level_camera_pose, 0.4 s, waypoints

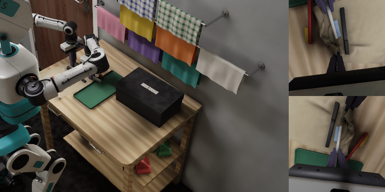R -207 1457 1641, 0 100 0, 59 0 81, 10. L -330 1466 1755, 0 100 -1, -70 -1 -72, 4. Base. Camera 1480, 5 70 72, 100 -7 0
R448864660500600500559500581010 L418866689500600499430499428004 B500500500

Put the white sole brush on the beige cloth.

R448860660499600500559500581000 L418866689500600499430499428006
